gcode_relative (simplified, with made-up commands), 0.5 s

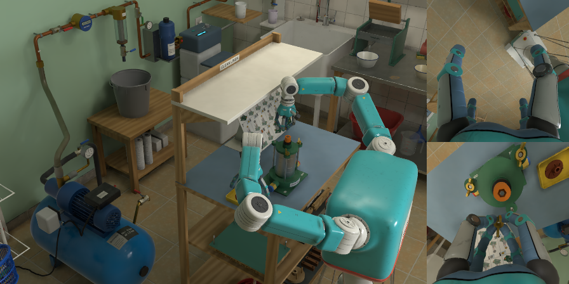R 492 -365 271, 3 0 -100, 99 14 3, 11, tips 0 -11 122, 13 0 123, 0 13 123, -11 0 123. L 417 179 312, 0 0 -100, 0 -100 0, 126, tips 0 73 123, 73 0 123, 0 -73 123, -73 0 123. Base. Camera -155 1532 1486, 39 -74 -55, -88 -47 0

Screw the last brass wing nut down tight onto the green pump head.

T1 G91 G1 X24.6 Y21.8 Z-42.5 A-0.1 B-0.1 C10.0 S0.0
T1 M100 (index) 0.3 1.0 0.3
T1 M100 (middle) 1.0 0.0 0.1
T1 M100 (ring) -1.0 1.0 1.0
